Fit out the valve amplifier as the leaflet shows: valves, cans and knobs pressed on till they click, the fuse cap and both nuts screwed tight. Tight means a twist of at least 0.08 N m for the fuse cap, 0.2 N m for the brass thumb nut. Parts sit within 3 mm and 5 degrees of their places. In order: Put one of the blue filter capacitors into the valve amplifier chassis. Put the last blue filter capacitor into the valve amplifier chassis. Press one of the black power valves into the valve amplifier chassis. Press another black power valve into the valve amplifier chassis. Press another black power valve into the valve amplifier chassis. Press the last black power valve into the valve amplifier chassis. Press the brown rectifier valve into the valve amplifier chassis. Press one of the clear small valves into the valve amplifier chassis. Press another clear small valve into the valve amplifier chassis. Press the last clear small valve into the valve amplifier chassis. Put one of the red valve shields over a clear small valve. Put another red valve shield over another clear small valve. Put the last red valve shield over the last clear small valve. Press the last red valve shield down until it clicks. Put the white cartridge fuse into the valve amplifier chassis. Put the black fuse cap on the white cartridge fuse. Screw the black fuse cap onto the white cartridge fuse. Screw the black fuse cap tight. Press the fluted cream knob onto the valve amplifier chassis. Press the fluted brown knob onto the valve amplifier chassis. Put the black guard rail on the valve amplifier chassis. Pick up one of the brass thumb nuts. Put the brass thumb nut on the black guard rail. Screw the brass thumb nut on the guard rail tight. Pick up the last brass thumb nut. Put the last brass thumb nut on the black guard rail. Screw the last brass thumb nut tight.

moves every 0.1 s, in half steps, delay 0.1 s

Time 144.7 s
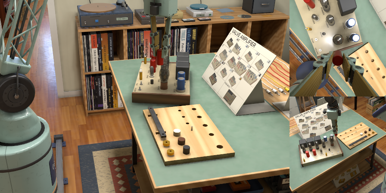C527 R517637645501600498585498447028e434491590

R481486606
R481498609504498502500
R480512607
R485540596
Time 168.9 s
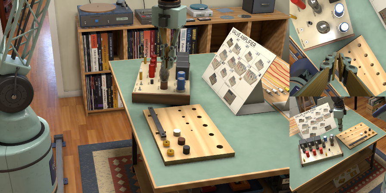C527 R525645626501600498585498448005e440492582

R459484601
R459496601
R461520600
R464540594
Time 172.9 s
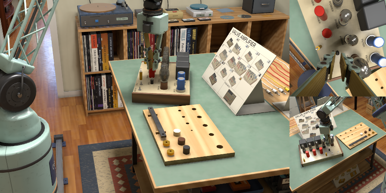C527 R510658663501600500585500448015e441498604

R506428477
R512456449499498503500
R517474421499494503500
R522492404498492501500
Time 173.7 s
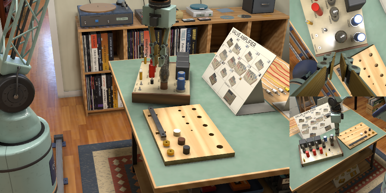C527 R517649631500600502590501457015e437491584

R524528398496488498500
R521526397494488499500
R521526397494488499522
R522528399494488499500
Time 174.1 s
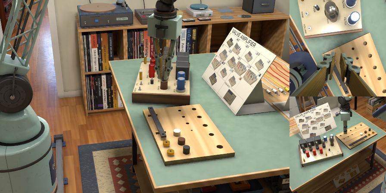C527 R521654612499600502594501465015e440491578

R522528399496488498500
R524528398496488498500
R522528396494486499500
R521528397494486499500
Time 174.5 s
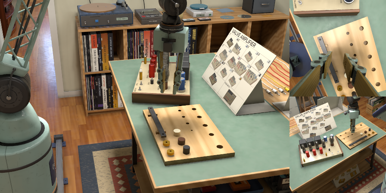C527 R527661587499600502597501476037e446492567

R521528397494488499500
R521526397496488498500
R524528398496488498500
R522528396494488499500
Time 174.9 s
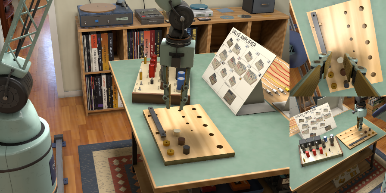C527 R531666565499600503599501485037e453494558

R524530398494488499500
R522532399494488499500
R521532402493490497500
R519530413
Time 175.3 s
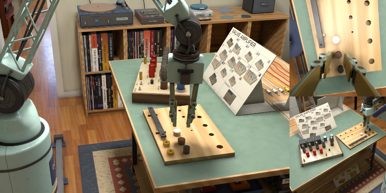C527 R535672546499600502600501493037e458497550

R515528428496498498500
R511522452
R507518474
R503510491
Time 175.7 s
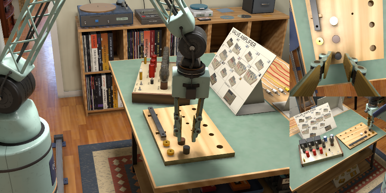C527 R538678533500600502600500495037e465501541

hold
hold
R502500499497500499500
hold
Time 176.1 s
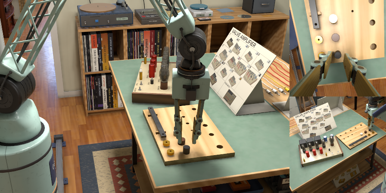C527 R538678532500600500600500494037e465501542

hold
R501508502
R499518503
R498530501
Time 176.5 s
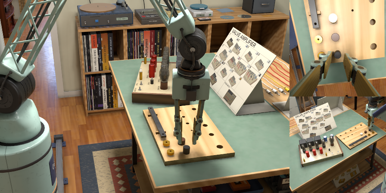C527 R538679532500600500600500494037e466501542

R497536499
R500536500
R500528500
R500518500
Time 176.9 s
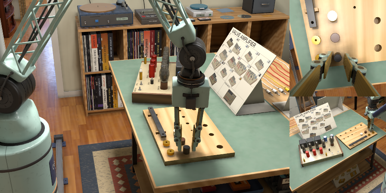C527 R538687533500600500600500494037e472505541

R500514500
hold
R500502500
hold
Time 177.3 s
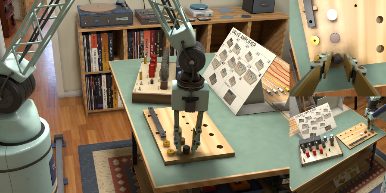C527 R538689533500600500600500494037e473506541

R500500500500500500463
hold
R500502500
hold
hold
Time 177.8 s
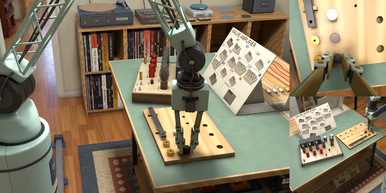C527 R538689533500600500600500494024e473506541

hold
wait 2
R500490500
R499476506
R496456522500498500500
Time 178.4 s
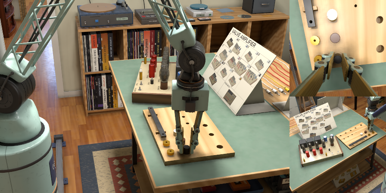C527 R538687533500600500600500494023e471505542

R492444542500494500500
R485438568501484502500
R483444586501474502500
R479452595501468502500
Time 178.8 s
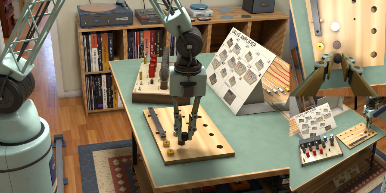C527 R536677541501600500600499500023e463499547

R479458595502464503500
R480464597504462502500
R479468598504462502500
R477470599504462502500
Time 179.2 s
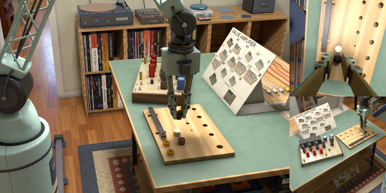C527 R532667561501600498597500525023e453494558

R480472600504460502500
R480472600505460504500
R480472600505462504500
R479472598504462502500
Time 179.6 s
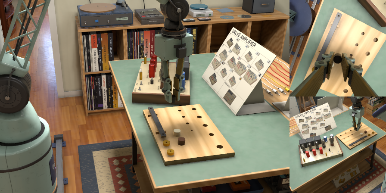C527 R527661583501600498585501552023e446492567

R479472598504462502500
R478472601507462503500
R480472600505462504500
R480474600504462502500
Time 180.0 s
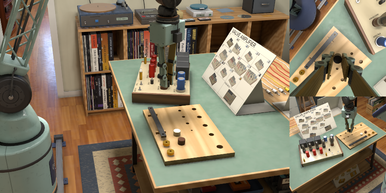C527 R522654606501600498565501576023e440490577

R477474599504460502500
R477474599504460502500
R480476600505462504500
R479480603505462504500
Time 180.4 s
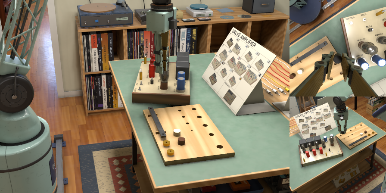C527 R518648628501600498540502592023e436490585

R479490603504462502500
R479504603504462502500
R480522600506462501500
R482548589506466501500
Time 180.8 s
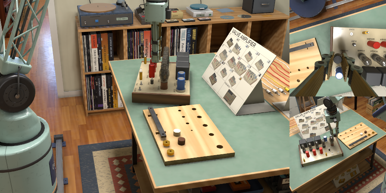C527 R514646646500600498517502599023e436492592

R484572573506470501500
R490586547506480501500
R497580524504490499500
R498560508
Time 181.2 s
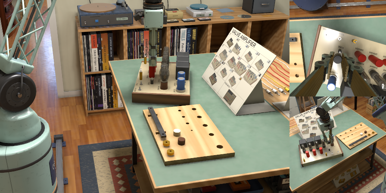C527 R510659662500600498495502600023e442499605

R499538503
R499518498
hold
hold
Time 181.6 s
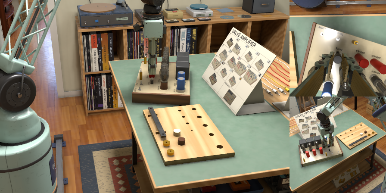C527 R510668663500600500494500600023e446501608

hold
R501508502
R501516502
R501520502
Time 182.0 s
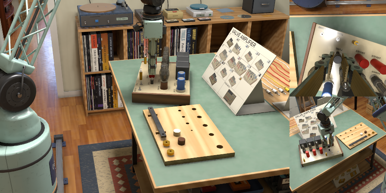C527 R510669663500600500494500600023e447502609

R500520500
R499520498
R500518500
R500516500
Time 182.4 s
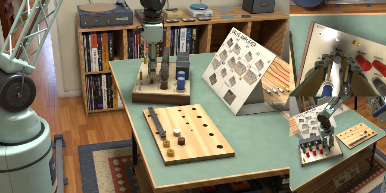C527 R510674663500600500494500600023e449504610

R500516500
R500514500
R500512500
hold
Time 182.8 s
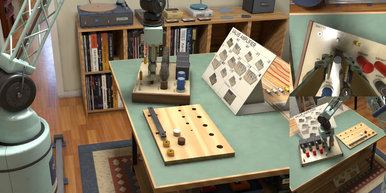C527 R510676663500600500494500600023e450504611

hold
R499504498
R499492498
R499468498
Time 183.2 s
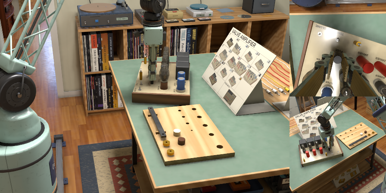C527 R510676663500600500494500600023e450504611

R500448500
R500454500
R501474502
R501496502
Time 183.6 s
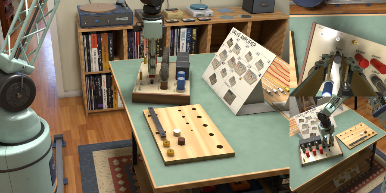C527 R510667663501600500494500600023e445501607

R500510500
R500514500
hold
hold
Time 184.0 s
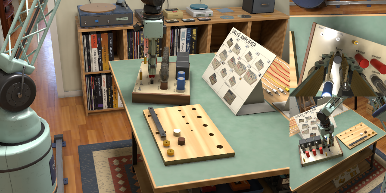C527 R510668663500600500494500600023e446501608

hold
R500508500
R500516500
R500522500
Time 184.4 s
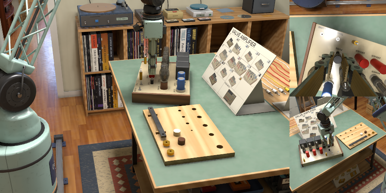C527 R510669663500600500494500600023e447502608

R500520500
R500518500
R500516500
R500516500
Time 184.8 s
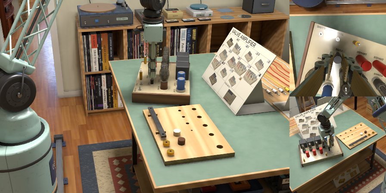C527 R510674663500600500494500600023e449504610

R500518500
R500516500
R500512500
hold
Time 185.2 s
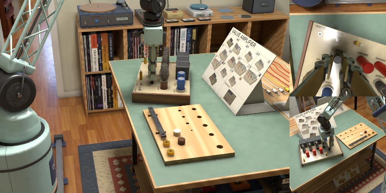C527 R510676663500600500494500600023e450504611

hold
R499504498
R499492498
R500468500
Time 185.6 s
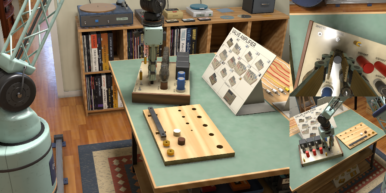C527 R510676663500600500494500600023e449504611

R500448500
R500454500
R500474500
R501496502
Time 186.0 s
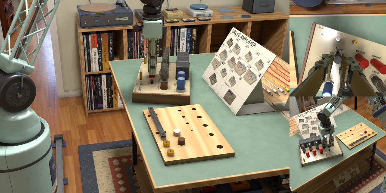C527 R510668663501600500494500600023e446501607

R500510500
R500514500
hold
hold
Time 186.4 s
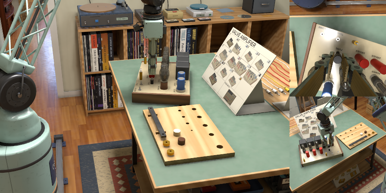C527 R510668663500600500494500600023e446501608

hold
R501508502
R501516502
R500520500
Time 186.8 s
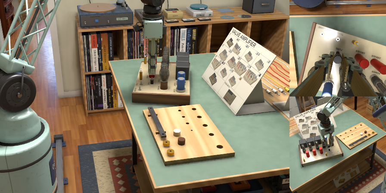C527 R510669663500600500494500600023e447502609

R499520498
R500518500
R500518500
R500516500
